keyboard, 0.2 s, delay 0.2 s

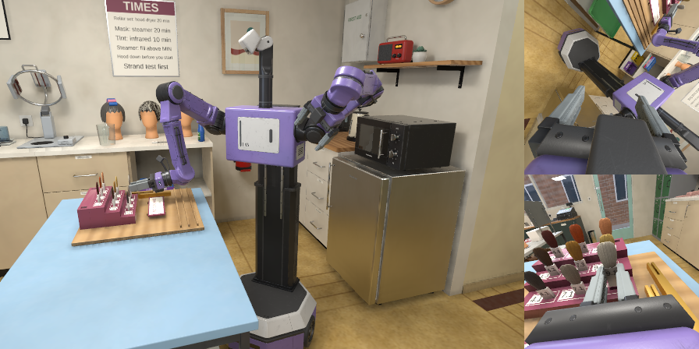R -527 428 1301, -94 18 -29, -30 0 95, 21. L 147 160 1018, -36 72 59, -57 -67 47, 94. Base. Camera 516, 0 27 96, 100 -1 0

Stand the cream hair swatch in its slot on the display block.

R> f8 x21
